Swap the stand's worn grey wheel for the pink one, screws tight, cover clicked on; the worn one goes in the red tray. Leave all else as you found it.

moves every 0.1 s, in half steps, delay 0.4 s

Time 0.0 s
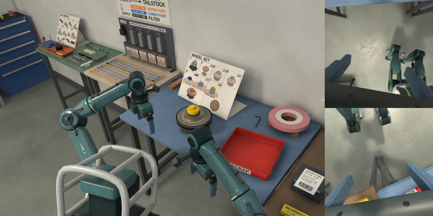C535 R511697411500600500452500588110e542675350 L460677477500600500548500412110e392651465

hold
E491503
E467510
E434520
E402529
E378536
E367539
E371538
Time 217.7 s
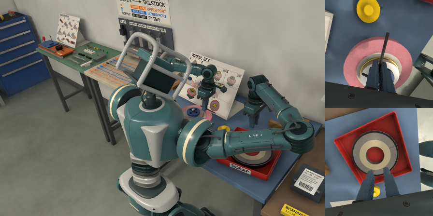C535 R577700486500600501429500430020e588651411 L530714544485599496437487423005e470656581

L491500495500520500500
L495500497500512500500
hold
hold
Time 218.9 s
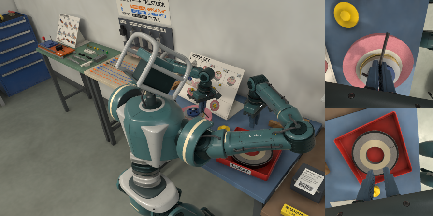C535 R577700486500600501429500430020e588651411 L525714540484599503410487458005e470656581

L497500501500502500500
L494500499498512499500
L489500496498524499500
L486500496500532500500
L488500497500530500500
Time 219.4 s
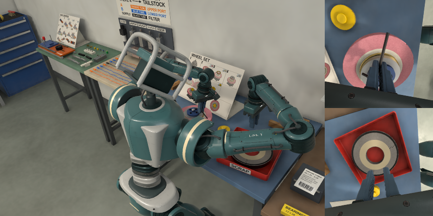C535 R577700486500600501429500430020e588651411 L525714540484599504409487461005e470656581

L492500498500518500500
hold
hold
hold
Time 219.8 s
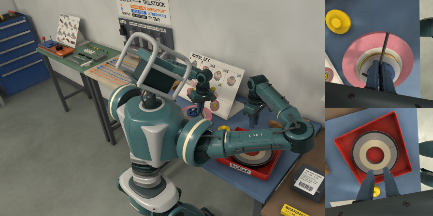C535 R577700486500600501429500430020e588651411 L522714540486599506403487479005e469657582

L493500500500514500500
L487500499500528500500
L484500500500530500500e492494502
L486500501500528500500
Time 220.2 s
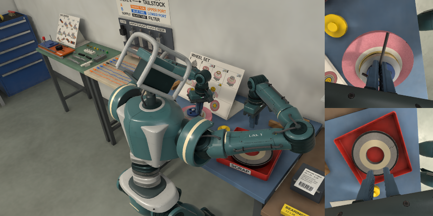C535 R577700486500600501429500430020e588651411 L521714539486599507402487484005e469657582

L493500500500518500500
hold
hold
L493500500500514500500
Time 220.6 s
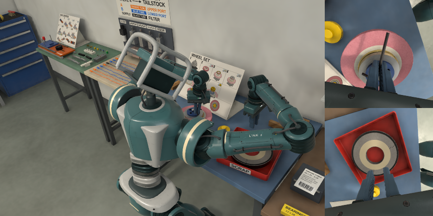C535 R577700486500600501429500430020e588651411 L519714539487599510401487503005e467656582

L487500502500528500500
L486500503500530500500
L486500503500528500500
L492500502500518500500
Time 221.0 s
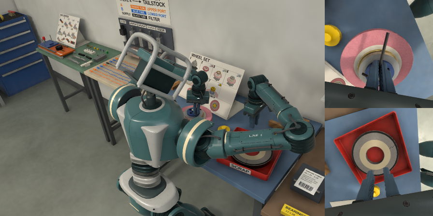C535 R577700486500600501429500430020e588651411 L518714539488599511401487510005e467656583

hold
hold
L493500503500514500500
L487500506498528499500
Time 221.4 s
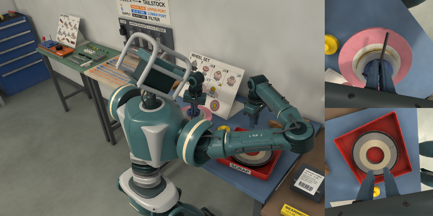C535 R577700486500600501429500430020e588651411 L515714540491599513406487532005e464657584

L486500508498530499500
L487500506500528500500
L493500503500518500500
hold
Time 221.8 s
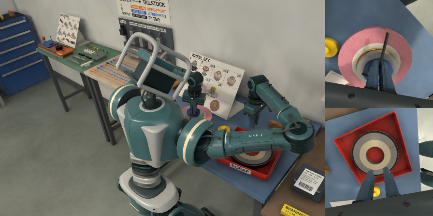C535 R577700486500600501429500430020e588651411 L514714540492599514409487539005e463657584

hold
L495500504500514500500e493490500
L489500507500528500500
L488500509500530500500
